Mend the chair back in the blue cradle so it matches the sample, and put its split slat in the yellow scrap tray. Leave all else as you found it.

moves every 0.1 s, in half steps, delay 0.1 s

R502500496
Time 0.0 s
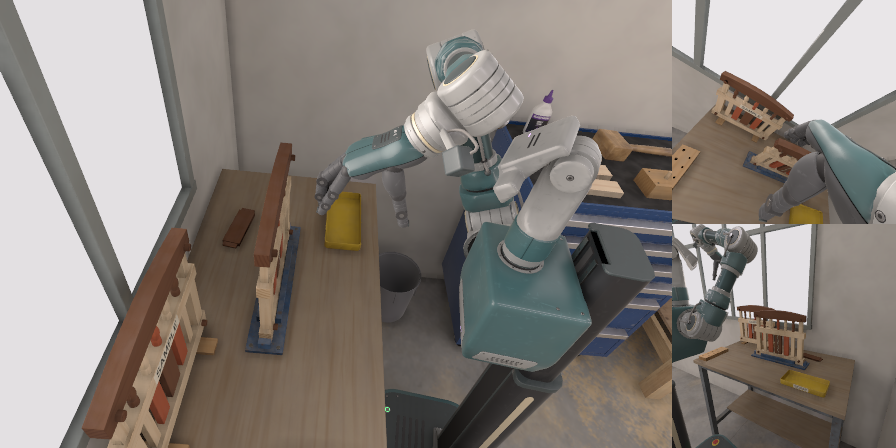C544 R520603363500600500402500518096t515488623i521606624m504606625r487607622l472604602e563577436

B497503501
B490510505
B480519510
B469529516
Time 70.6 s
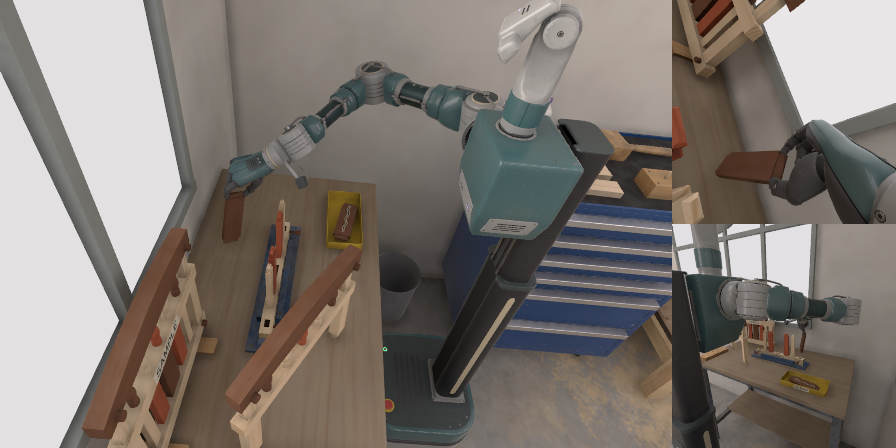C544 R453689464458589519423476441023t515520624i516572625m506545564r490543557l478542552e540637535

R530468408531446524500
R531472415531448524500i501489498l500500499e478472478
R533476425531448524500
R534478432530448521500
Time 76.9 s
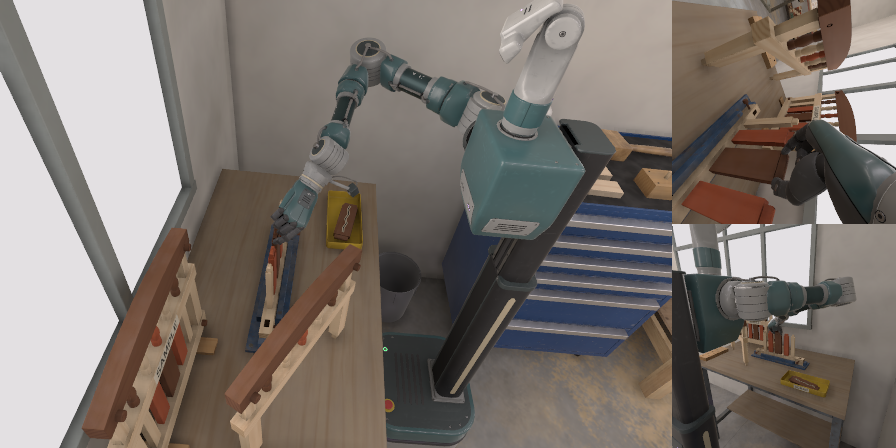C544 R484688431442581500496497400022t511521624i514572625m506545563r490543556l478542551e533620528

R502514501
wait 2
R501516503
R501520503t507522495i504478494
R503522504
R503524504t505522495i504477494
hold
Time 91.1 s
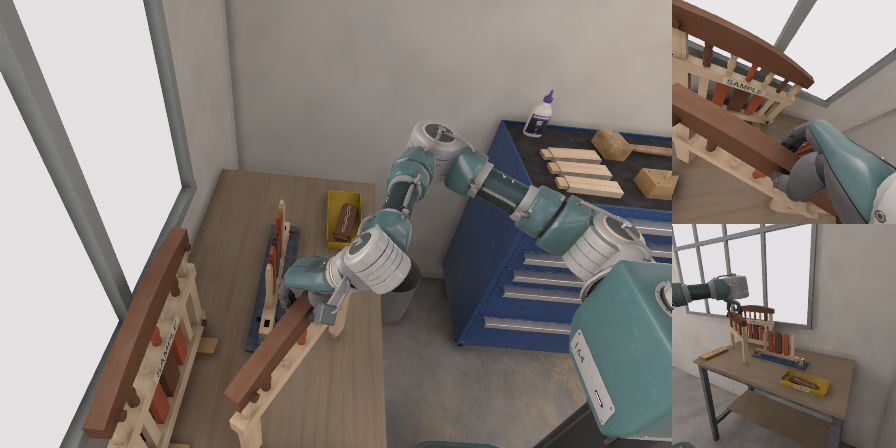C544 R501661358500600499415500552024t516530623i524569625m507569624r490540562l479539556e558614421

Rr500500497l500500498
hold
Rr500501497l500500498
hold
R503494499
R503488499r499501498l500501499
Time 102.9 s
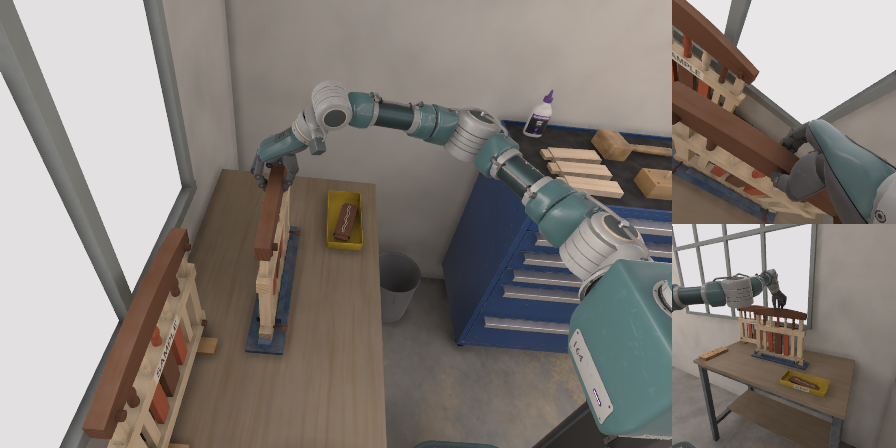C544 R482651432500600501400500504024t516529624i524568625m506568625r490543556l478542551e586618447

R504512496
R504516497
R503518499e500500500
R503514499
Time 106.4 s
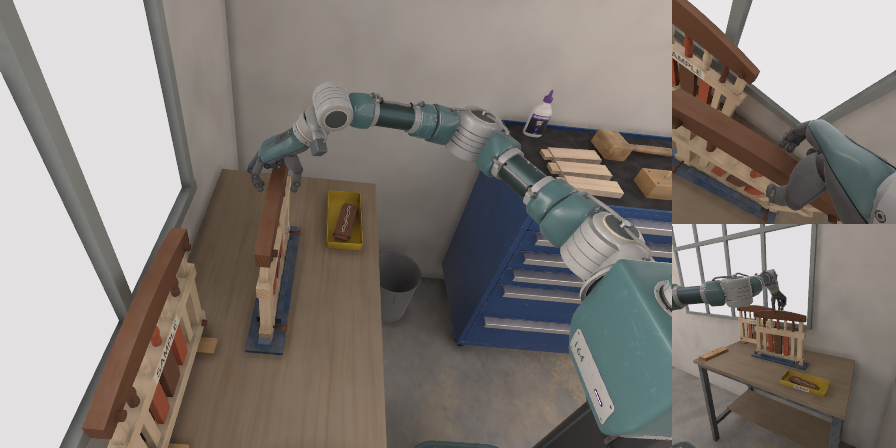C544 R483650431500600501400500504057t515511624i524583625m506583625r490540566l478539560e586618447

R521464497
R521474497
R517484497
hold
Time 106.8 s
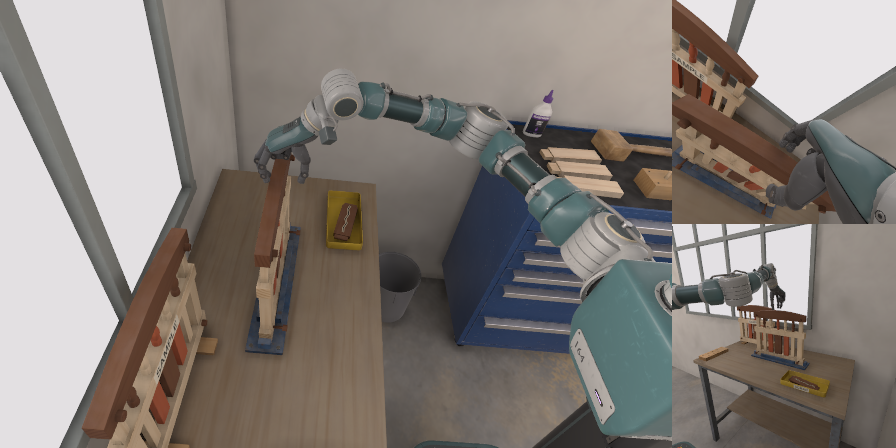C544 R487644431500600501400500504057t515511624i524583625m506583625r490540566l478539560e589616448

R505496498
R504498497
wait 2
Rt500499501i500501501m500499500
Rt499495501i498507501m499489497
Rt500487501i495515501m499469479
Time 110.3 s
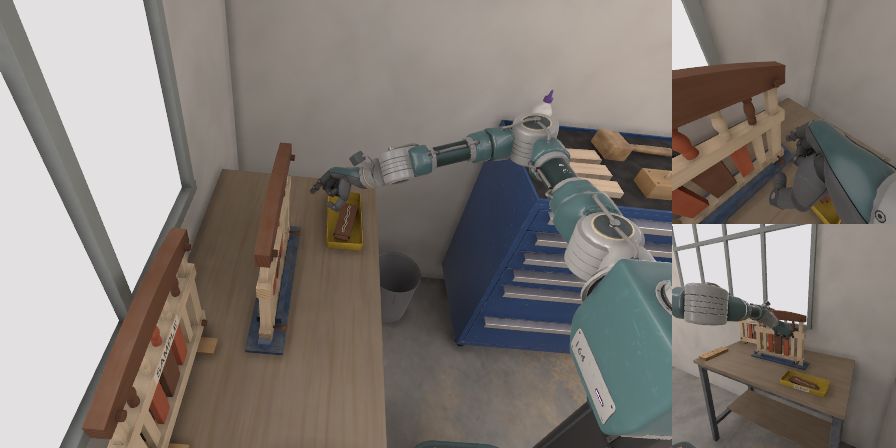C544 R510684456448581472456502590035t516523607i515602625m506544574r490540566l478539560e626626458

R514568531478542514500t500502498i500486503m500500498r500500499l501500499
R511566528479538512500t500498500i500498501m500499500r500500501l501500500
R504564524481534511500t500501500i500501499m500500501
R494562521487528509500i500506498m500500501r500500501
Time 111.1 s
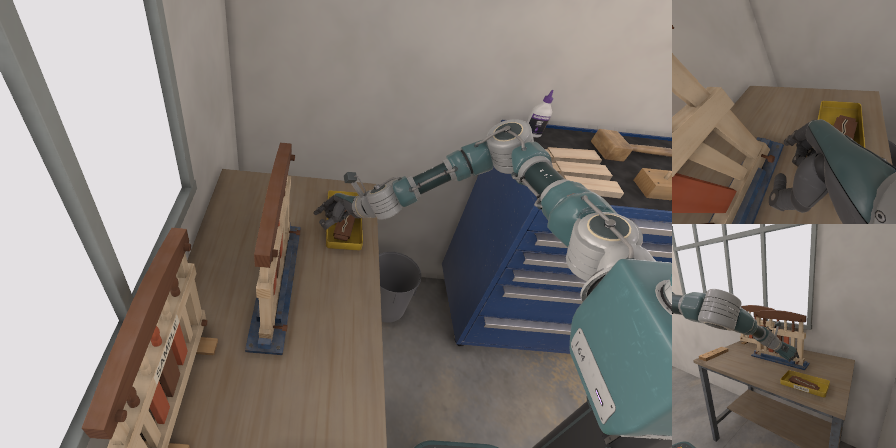C544 R508710467429568481494521598031t516522606i515593627m506544574r490540566l479539560e615630457

R472556511496510504500t501510497i501481502m500500497r500500497l500500498
R472554511495510502500t502520493i502462498l500500497
R476546508495510502500t502521492i503457494m500500497r500500497e461542483
R483536507496508503500t502514495i503471492m500500497r500500497l501500497e476542486
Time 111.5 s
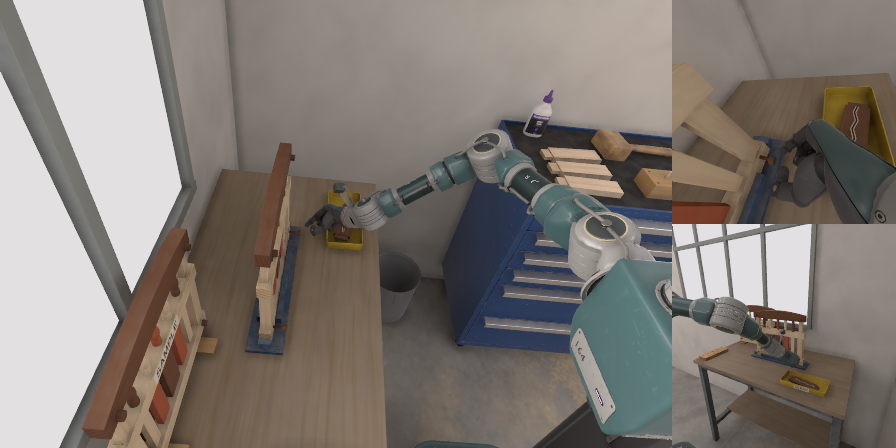C544 R502721470426566483500525597003t518536602i517565628m506544572r490540564l479539557e605636454

R493524505t499487505i498538499m500500503r500500503l500500503e489534490
R495510502499502502500t499487507i497542502e496522494
R498504499500502500500t499494505i497528493l500500503
Rt500500502i499504493
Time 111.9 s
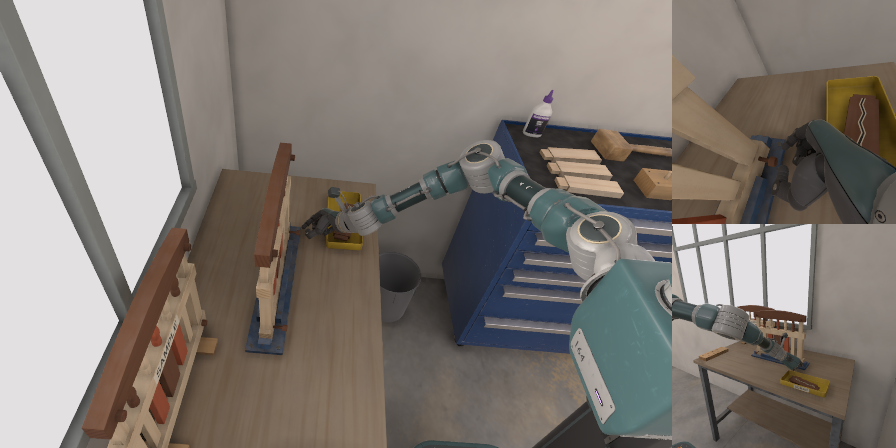C544 R499726471425564485502526596018t517532605i516586626m506543574r490540566l479539559e603643452

Rt500503500i499498492
Rt500503500i500497492
Rt500502500i500496492
Rt500497500i501496492
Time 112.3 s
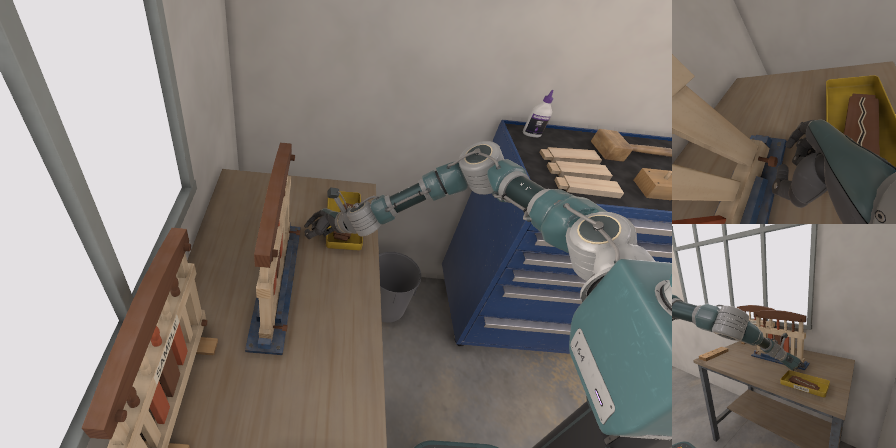C544 R499726471425565485503526597013t517535606i515582614m506544574r490540566l479539560e602643452

Rt500494500i501495495
Rt500494500i501495497
Ri500495499
Rt500499500i500495500
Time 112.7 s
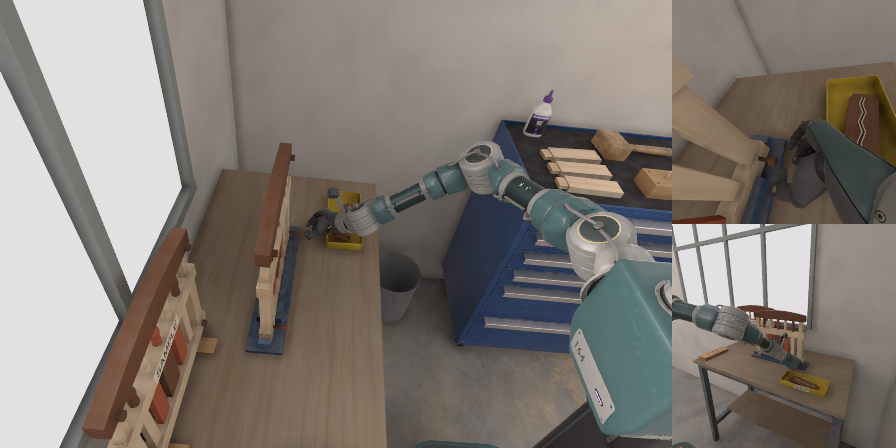C544 R499726471425565485503526597015t517530606i516577608m506544574r490540566l479539560e602643452

Ri500495500
Ri501495500
Ri501495500
Ri501495500
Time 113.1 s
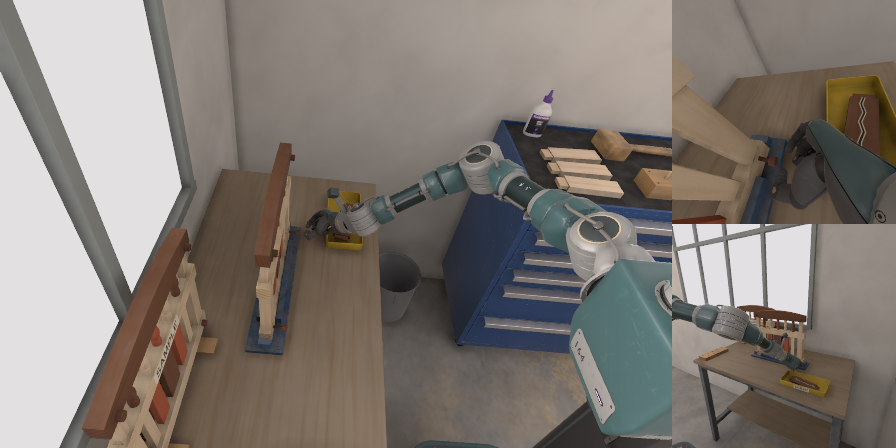C544 R499726471425565485503526597012t517529606i517570608m506544574r490540566l479539560e602643452

Ri500495500
Rt500501500i500495500
Rt500502500i500495500
Rt500502500i501495500
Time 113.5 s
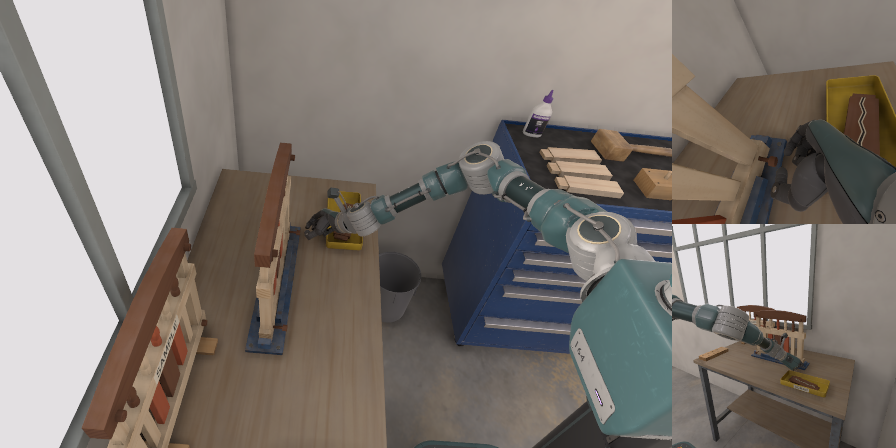C544 R499726471425565485503526597008t517530606i518564608m506544574r490540566l479539560e602643452

Rt500503500i501495500
Ri500495500
Rt500503500i500495500
Rt500503500i500495500
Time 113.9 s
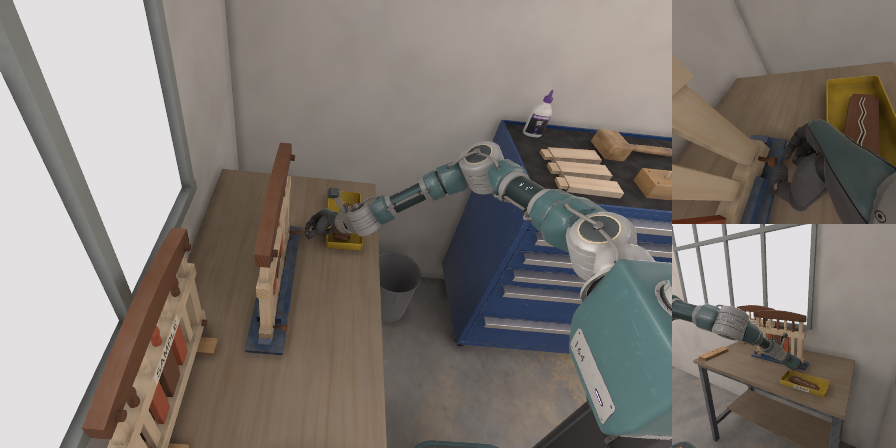C544 R499726471425565485503526597002t517533606i518558608m506544574r490540566l479539560e602643452

Rt500503500i501495500
Rt500503500i501495499
Rt500503500
R501498498t500503500
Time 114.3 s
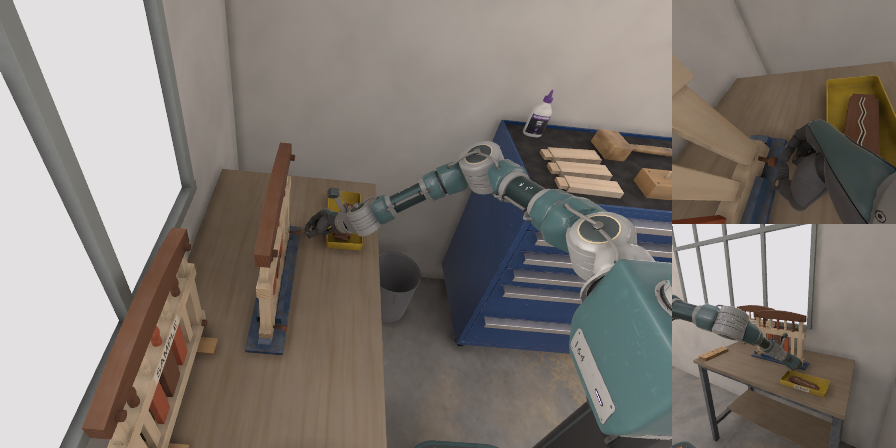C544 R499726471425565485503526597000t517537607i519552608m506543574r490540566l479539560e602643452

R499502497t500504500i500499500
R496510498t500505500
R495518497t501504498i501496498r500500499e491526491
R492524498t501506496i501493496m500500497r500500497l500500497e493534488
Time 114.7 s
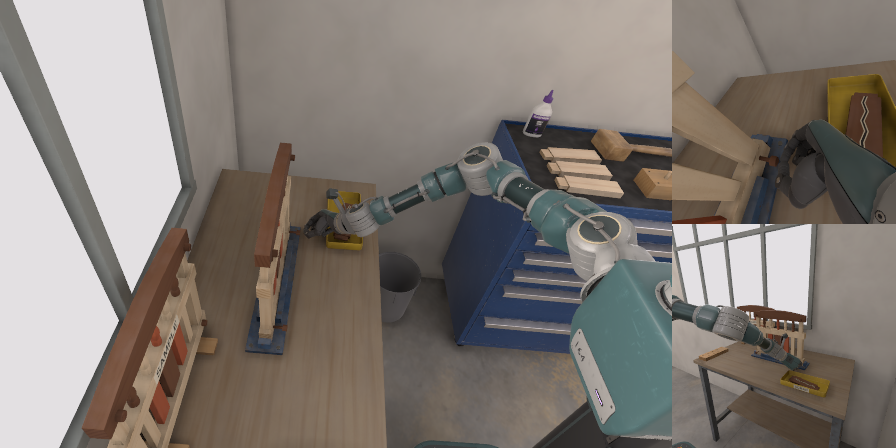C544 R498727471425564485503526597000t517540607i519552608m506543574r490540566l479539559e602644452

R492522498t500502498i500497498e493534488
R489518499t500502499m500500497r500500497l500500497
R489510499t501501499m500500497r500500497l500501498
R485504499m500500497r500501498
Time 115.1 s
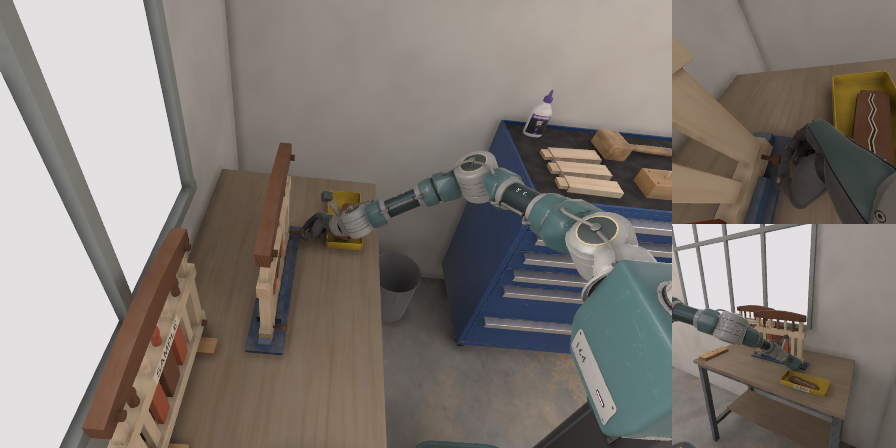C544 R496730471426566485503525597000t517540606i519551607m506544571r490540562l480539555e600648450

R483502498t502512493i502490494l499501500e491518491
R480498499t503521486i504482487m500500498r499501499l499501500e494518490
R479496497t504524482i505479483m500500497r499501498l500501498e490520488
R479496498i505479482m500500497r500500497e484516488
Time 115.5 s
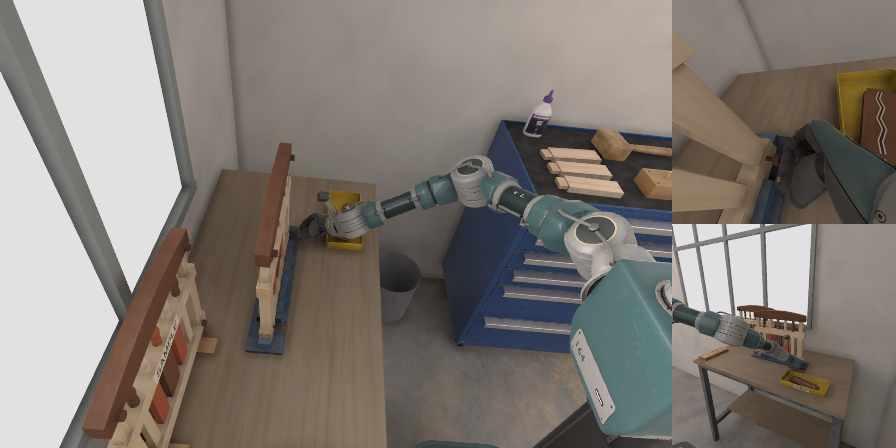C544 R493730472426565485503526597000t517541606i520550607m506544568r490541561l478541555e598651449

R481498497m500500497r500501497l500501498e486516488
R483498498m500501497l500501498e486516488
R488500496r500501498
R487500496r500501498
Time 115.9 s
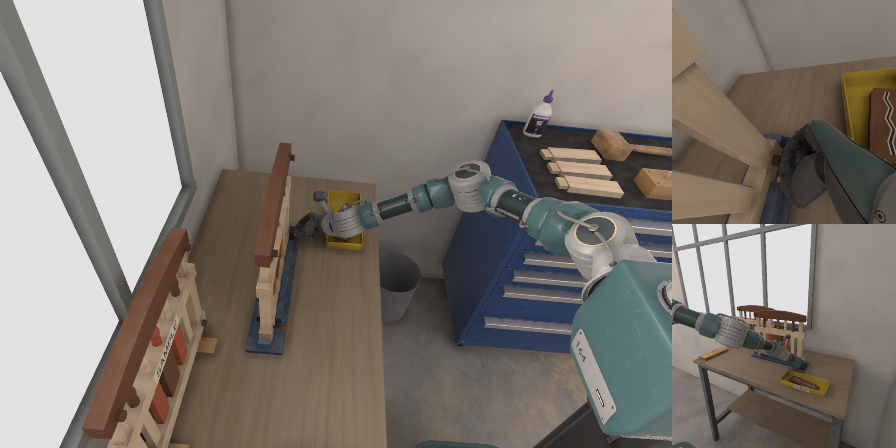C544 R490730472425565485503526597000t517541606i520550607m506544564r490542557l478542552e597653447

hold
Rt503519486i504483486m500501497r500501498l500501498
Rt503515490i504487490r500501498
Rt502510493i502491494r500501498
Rt501506496i501495497m500501498r499501498l499501498
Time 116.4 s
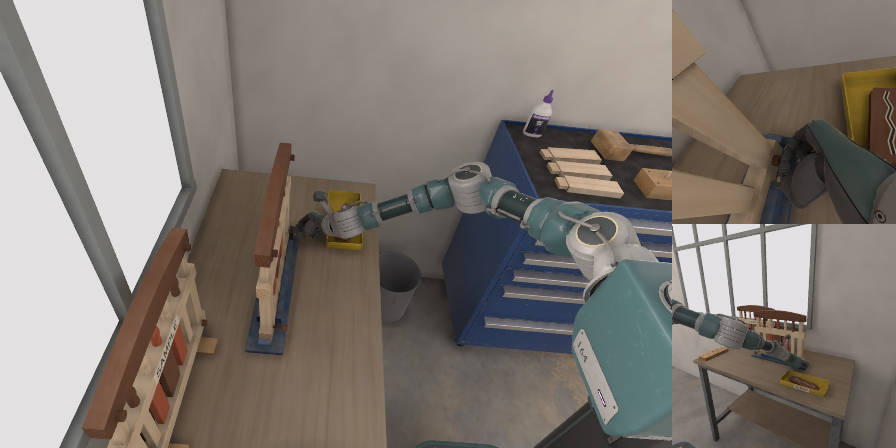C544 R490730472425564486503525597000t517541605i519550607m506546561r490543555l478543550e597654446

R488498496t500501499i501500500m500501498r499501498
Rt500499500i500501501m500499502r500500501l501499501
Ri500501501m500498505r500499504l502497504
Rm500498506r500498505l502497505
Rt501504499i501499501m500499505r500499504l501498504
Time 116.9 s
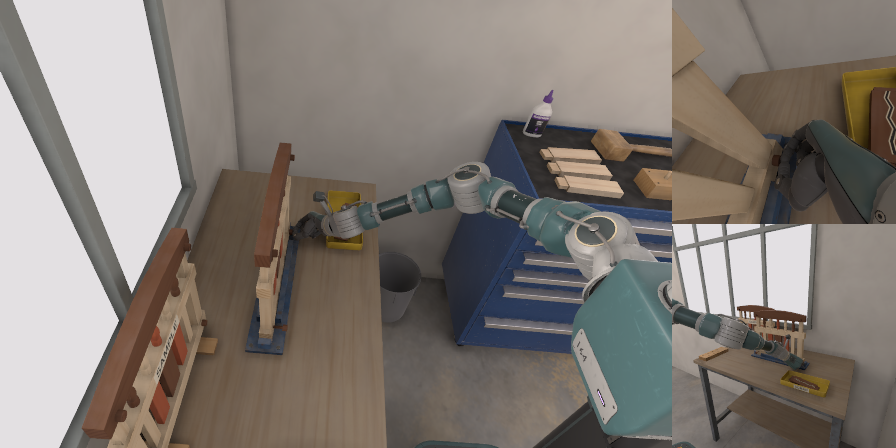C544 R490731472425565486503526597000t517538605i520550605m506545562r490543555l478542550e596654446

R491496496t502514493i502491495m500500504r500499503
R496496496t504522486i504483488m500500501r500500501
R509492495t504524483i504481484m500501498r500501498l500501499
R525488495i505480484m500500497l500501498
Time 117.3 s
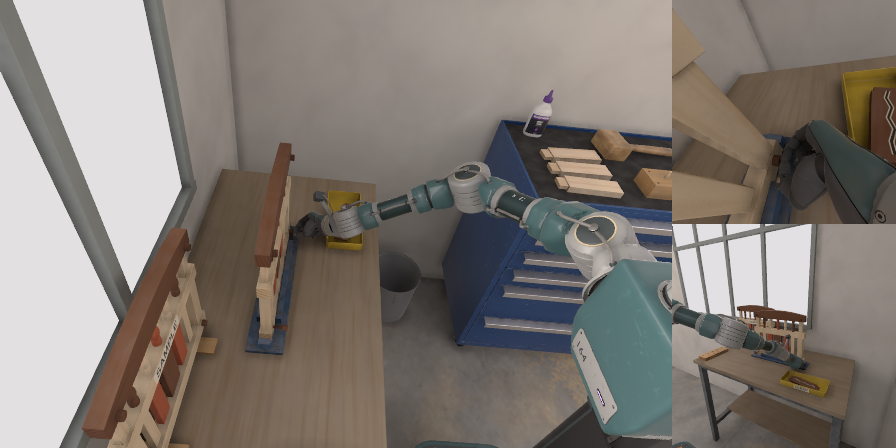C544 R490730472425564485503526597000t517540605i520550606m506544567r490542560l479540554e597654447

R543482490m500500497r500501497
R555474483503500499500m500500498l500501499
R553472461507500499500l500501499e544486520
R538474436511500501500t504520485i505482485m500501498r500501498l500501498
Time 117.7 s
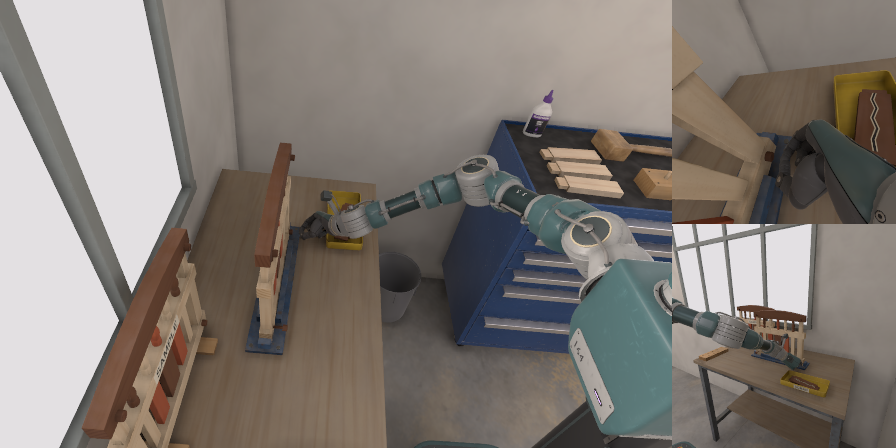C544 R496728470425565485503525597000t517541605i519550607m507544563r490543557l478541552e603650451

R523482409515500501500t504516488i504485489m500501497r500501498
R513484393520500501500t503512492i503489493r500501498l500501498e501530489
R508488384521500499500t502507495i502494496m500501497r499501498l500501498e497556479
R508490384521500499500t501502498i501498499r499501498e497572470
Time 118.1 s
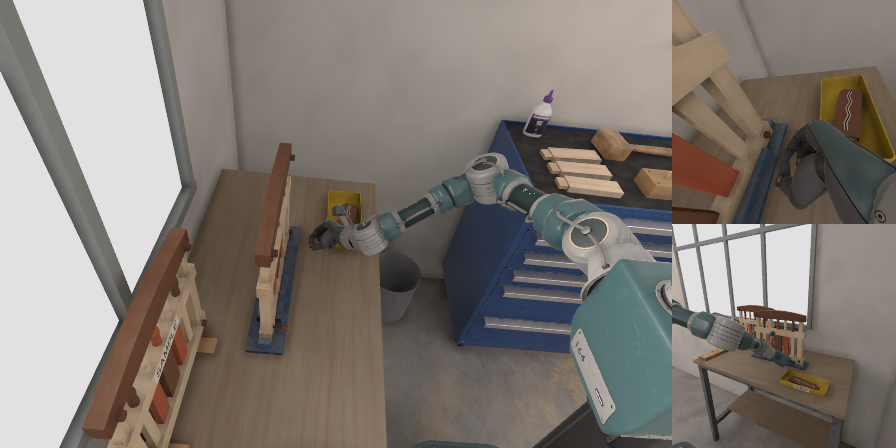C544 R502723454425566492503515599000t517541606i519550607m507546561r490544555l478543549e608652451

R510492385521500499500t501499499i501501500m500500501r499500500l500500501e495584460
R508492384522500500500t500499499i500502500m500499504r500499503l501498503e491586451
R508492384522500500500m500498506r500498504l501498504
R508490381522500500500t500501499i500499499m500499506r500498504l501498504
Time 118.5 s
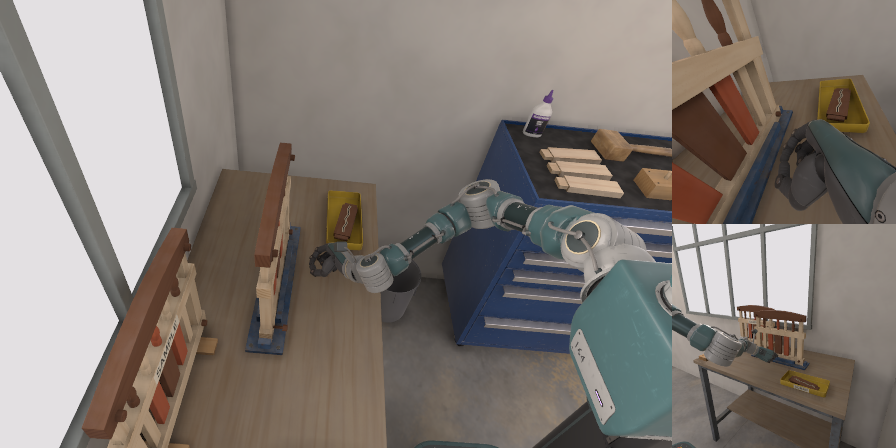C544 R504722431426567502503500600000t517539605i520552607m507546561r489543555l477543550e607667444

R507492383520500501500t502511494i502490494m500499504r500499503l501499503
R504494388520500501500t504519487i504483487r500500501
R496500400518500500500t504519486m500500497r500501498l500501498
R489506414516500499500t503514490i504488491e467550428
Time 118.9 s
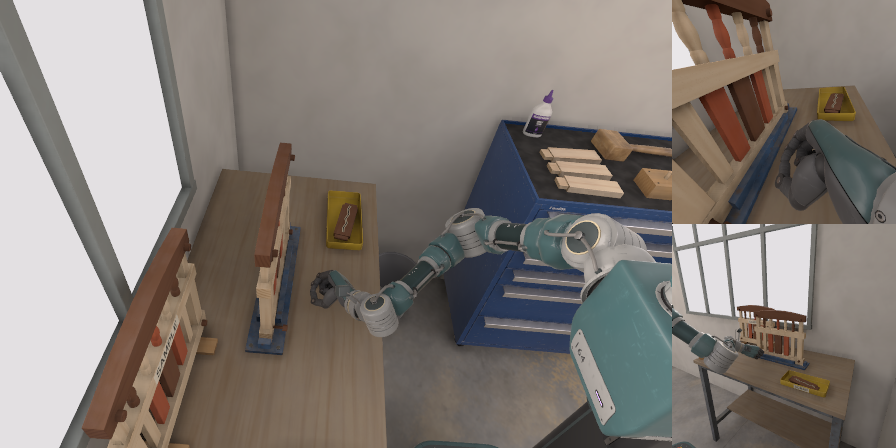C544 R505720409426566512503486599000t517540604i520551606m507544567r490542559l478541554e600680431

R477514433513500500500t502510493i503492494r500501497
R472524448511500501500t501505496i502496497m500500497r500501498l500501498
R471522463508500502500t500500499i501500500r500501498
R477518475504500500500t500498501i500502502m500501498r500501498
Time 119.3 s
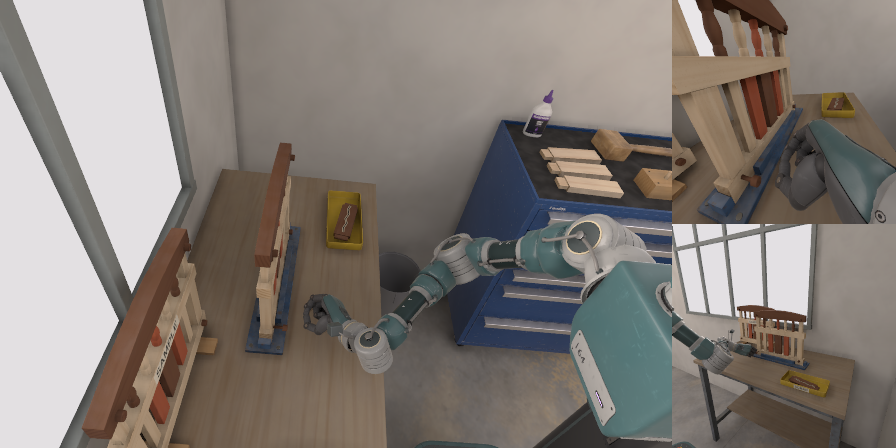C544 R501723395426565518503476597000t517540604i520551605m507544563r490543556l478542551e593688418

R485510486t500498501i499503502m500501502r500500501l501499501
R495506493t501500500i499501500m500500504r500499503l501498503
R500502496t502511493i502490493m500499505r500498504l501498504
R501500498t503520486i504482486r500499502l501499502
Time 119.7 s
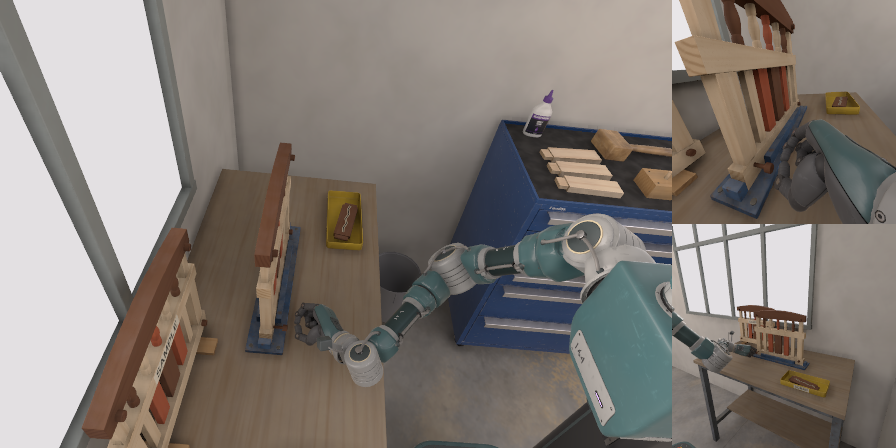C544 R497726391426564520503474597000t518539605i520553607m507545563r490543556l478541551e590690413

Rt503521485i505481485m500500499r500500499l500501500
Rt502517489i504486490m500500497r500501497l500501498
Rt502513492i503489493
Rt501508494i502493495m500500497r500501498l500501498
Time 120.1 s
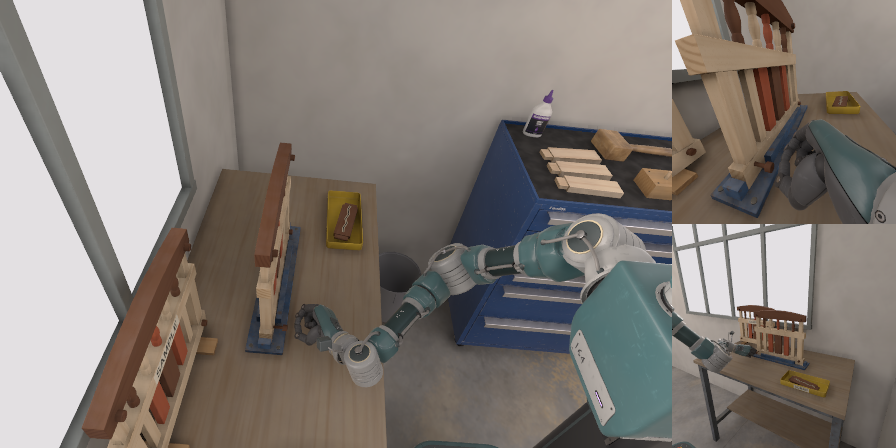C544 R497726391426565519503474597000t518541605i520551606m507544564r490542557l478541552e590690413

Rt500503497i501497498m500501497r500501498l500501498
Rt500498500i501502501r500501498l500501498
Rm500501501r500501500l501500500
R501500498m500500504r500499503l501499502
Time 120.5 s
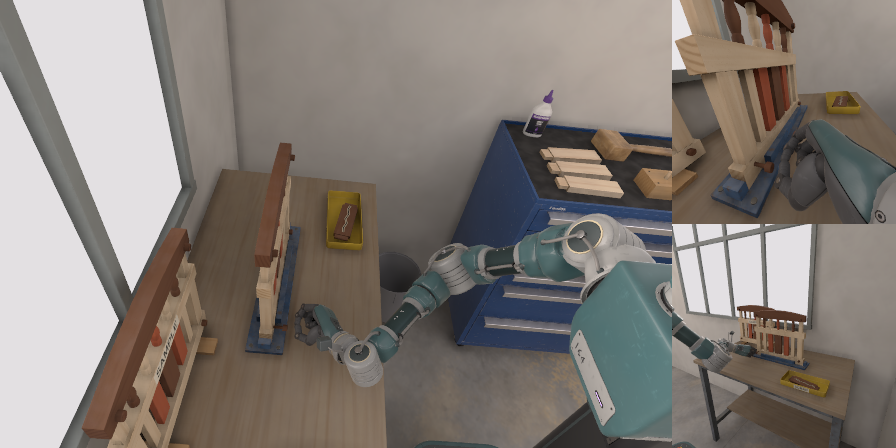C544 R497726391426565519503474597000t518539604i520552606m507545561r490543554l478542549e590690413

R499504497t501505497i501495497m500499505r500498504l501498504
R496512498t502515490i503486490m500499504
R492520498t504522484i504481484m500500501r500500501l500500501
R488524501t503518487i503484487m500500497r500501498l500501498
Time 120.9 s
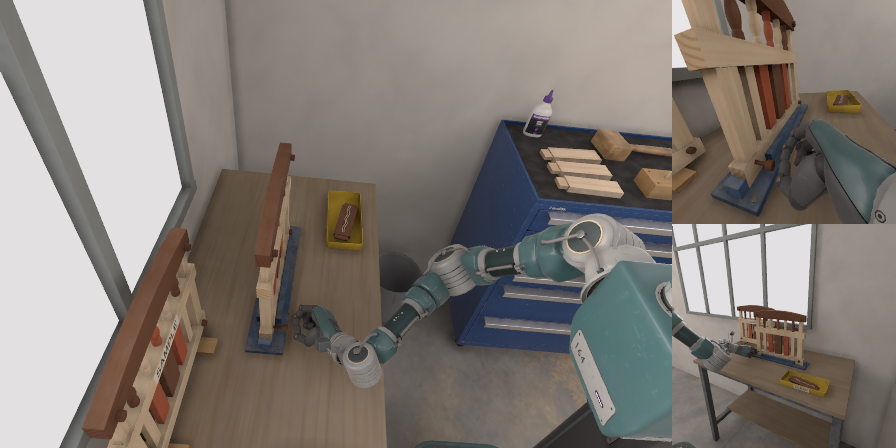C544 R496727391426564519503475597000t518541603i521551605m507544566r490542558l479540553e590690412

R485518499t503513491i504488491
R483508498t502509494i503492494m500500497r499501498l500501498
R483498498t501504497i502496497m500501497r499501498l500501498
R485494499t501499500i501500500r500501498
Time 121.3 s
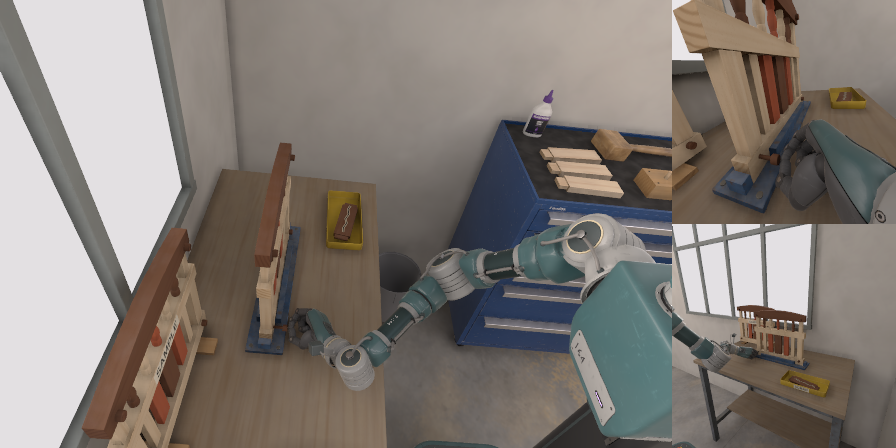C544 R493731392426565519503474597000t517541603i519551606m507544562r490543556l478542551e589691410

R483492498t500496502i500503502m500501499r500501498l500501499
R479496497i499503502m500500503r500500501l501499502e481490493
R477498497t500499500i500501501m500499505r500499503l501498503
R476498499t502511494i502491495m500499505r500498504l501498504
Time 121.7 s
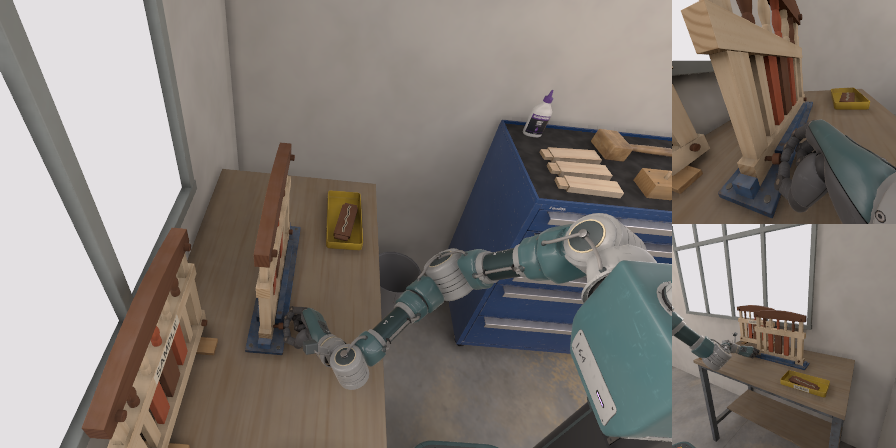C544 R490730392426565520503474597000t517538605i520552606m507545562r490543555l478542551e586690408

R477498497t504520486i504484488
R481498497t504522485i505482486m500500499r499500500l500501500
R487498498t504522485i505481486r500501498l500501498
Rt504522485m500501498
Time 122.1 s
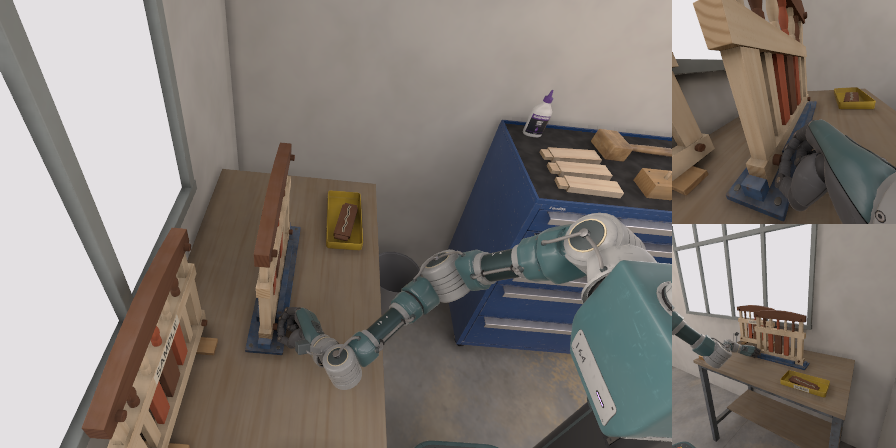C544 R487731392426565520503474597000t518540604i520551605m507544565r490542558l478541553e584689407

Rt504522485i505480486r500501498
Rt504523484i505480485m500500499
Rt504522484i505481485m500500499l500501499
Rt503518488i504484489m500501497r500501498l500501498
Rt502513491i503488492m500501497
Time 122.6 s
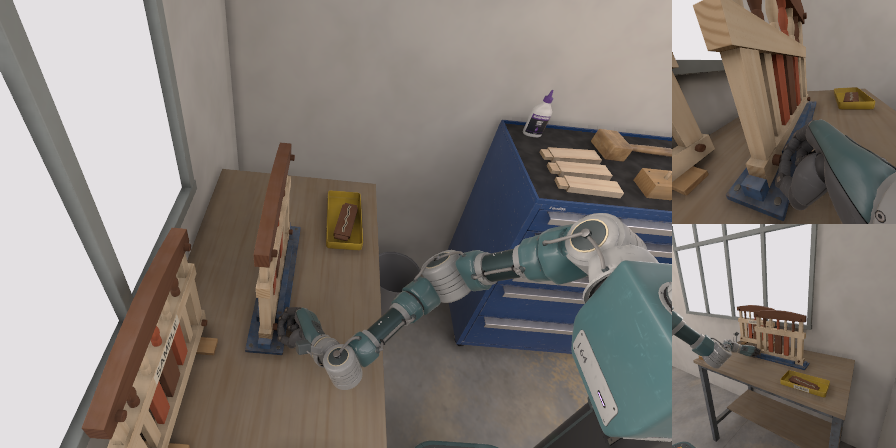C544 R487730392426564520503474597000t517541605i520551606m507545563r490543556l478542551e584689406

Rt501509494i502492495r500501498l500501498
Rt501504497i502496498m500501498r500501498l500501498
Rt500499500i500501501
Rm500499502r500500501l501499502
Rt500499501i499502502m500498505r500499504l501498504
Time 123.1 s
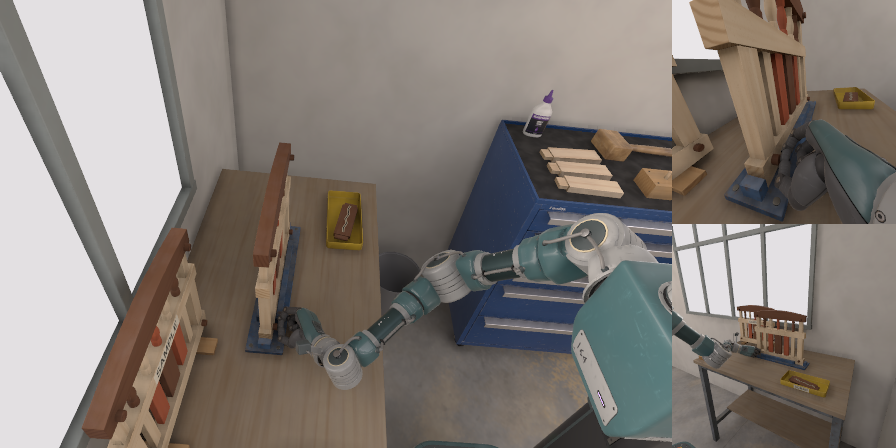C544 R487731392426565520504474597000t518540604i521550605m507547560r490544554l477543548e584689407

R492496498m499498506r500498505l501498505
R496496498t501506498i501497500m499499505r500498504l501498504
R508492497t502516491i502488493
R523486498t504523485i503482487m500500501l501500500
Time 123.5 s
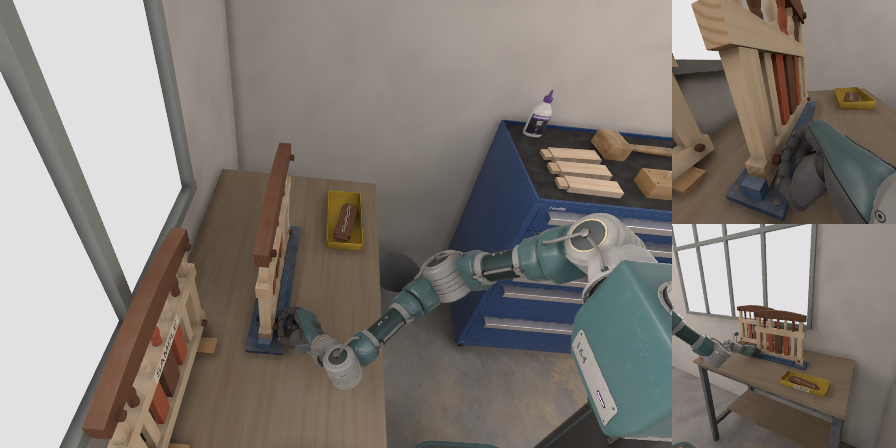C544 R487731392426564520503474597000t517539605i520551605m506544566r490542558l478541553e584689407

R543472499t504517493i502485493l500501500
R563456500t503494515i497509516m500500502r500500502l500500502
R570440499t499460521i496545520r500497504l500499503
R573432501t497452515i496553513m500498505r500497504e553512528
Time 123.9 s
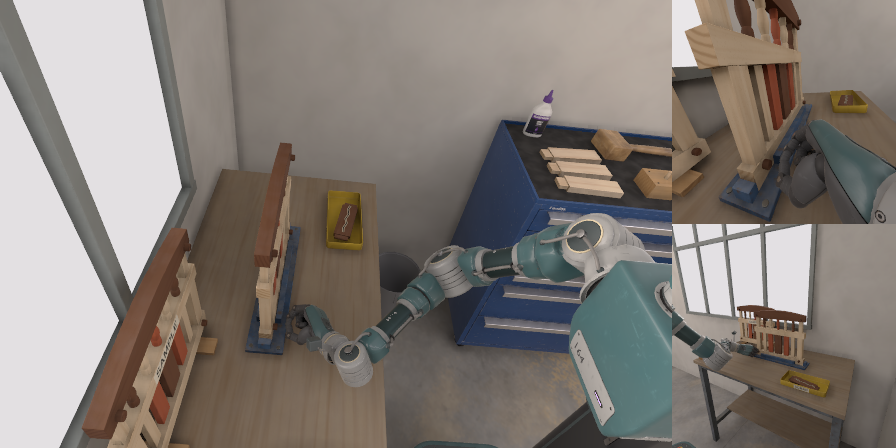C544 R494725391426565519503475597000t517541610i519551612m506544567r490541560l478541554e588689412

R571426502t497458502r500499503l500500502e560520519
R572424502t499479496i500516496m500500505r500500502l500500502e565526508
R564432502e558522500
R550448502r500501501l500500502e548520493
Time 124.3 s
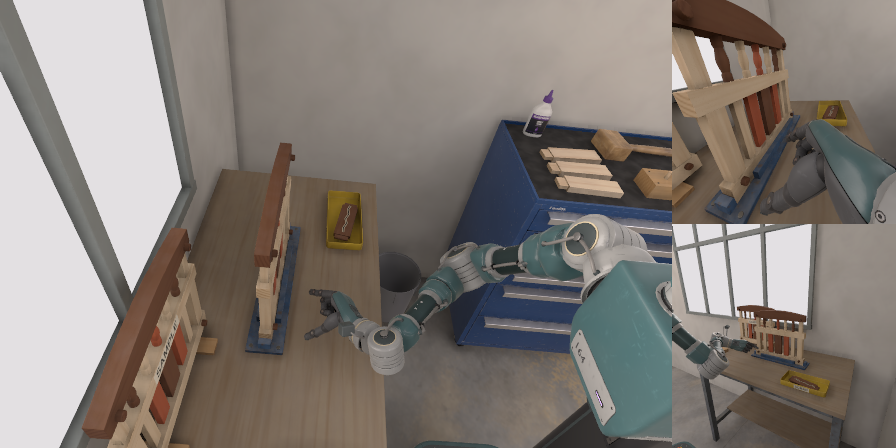C544 R508711392426565519503475597066t515491624i515603625m506542572r490539564l478540557e600692417

R533466501r500501501e531516491
R519480498e521514490
Rl501499501e511508492
Rr500500501
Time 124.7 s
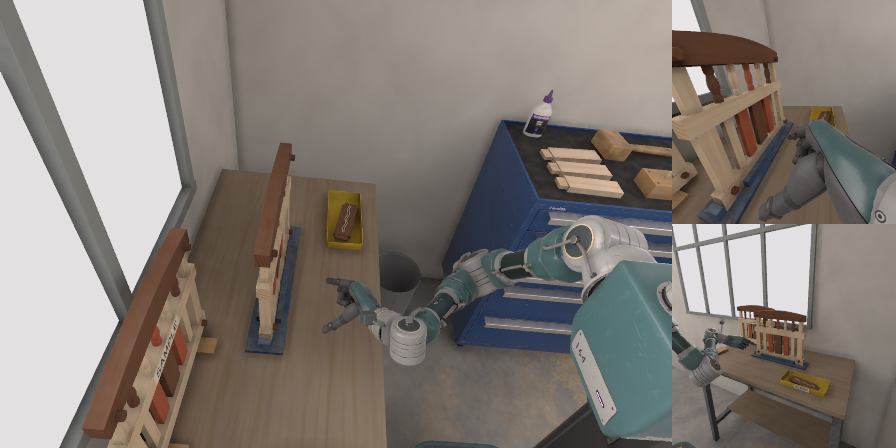C544 R516703393426565519503475597071t515488623i515606624m506543574r490540565l478540559e607696415

hold
hold
hold
hold
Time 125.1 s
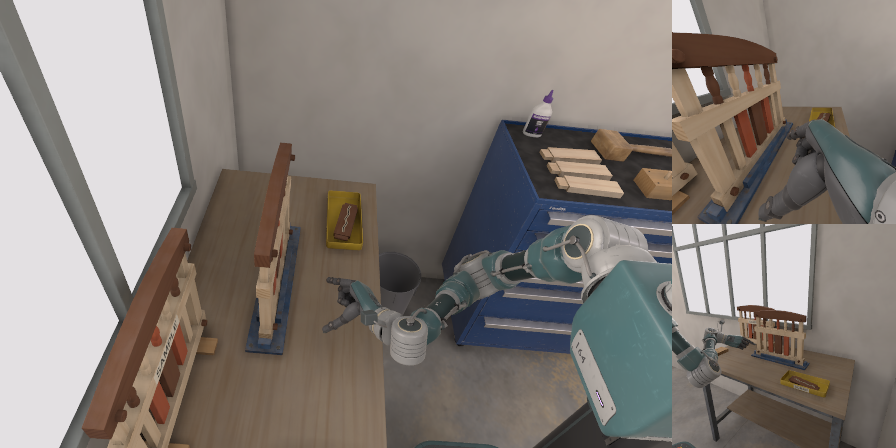C544 R516703393426564519503474597071t515488623i515606624m506543574r490540566l479539560e608696415

hold
hold
hold
hold
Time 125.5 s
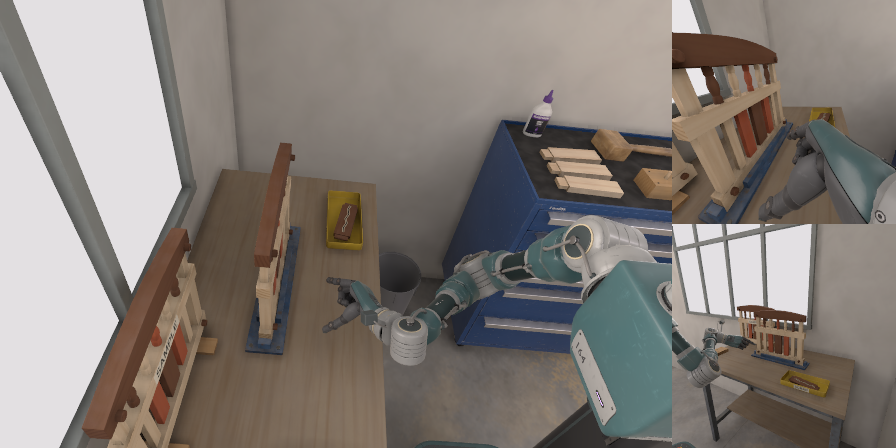C544 R516703393426564520503474597071t515488623i515606624m506544574r490540566l479539560e608696415

done
